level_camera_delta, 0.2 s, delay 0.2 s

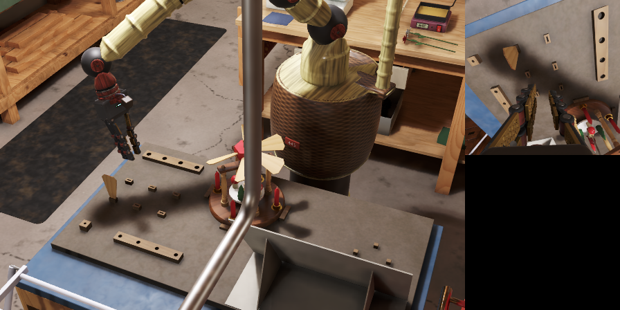R -322 1047 1358, 24 95 -19, 64 -1 76, 22. Base. Camera 1245, -2 62 79, 100 3 0

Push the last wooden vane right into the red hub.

R448528483514474524500 B500500500
